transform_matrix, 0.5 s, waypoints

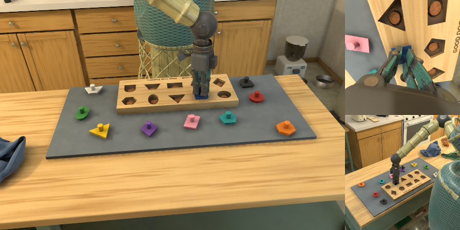R 601 112 73, 0 0 -100, -93 37 0, 14. Base. Camera 1520 51 645, -80 -4 -60, -3 100 -2
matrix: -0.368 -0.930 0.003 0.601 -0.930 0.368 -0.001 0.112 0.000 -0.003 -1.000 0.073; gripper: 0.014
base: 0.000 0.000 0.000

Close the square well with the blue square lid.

matrix: -0.369 -0.930 0.002 0.601 -0.930 0.369 -0.001 0.112 0.000 -0.002 -1.000 0.067; gripper: 0.010
